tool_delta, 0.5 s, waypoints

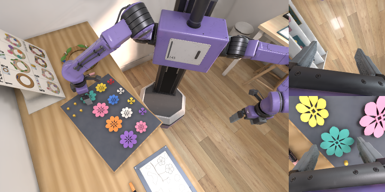R -273 699 379, 0 100 0, 40 0 -92, 94. L 526 650 232, 1 100 0, 100 -1 -6, 94. Base. Camera 739, 5 88 48, 100 -6 0

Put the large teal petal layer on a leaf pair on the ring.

R501500516500500500497 L500500500 B500500500
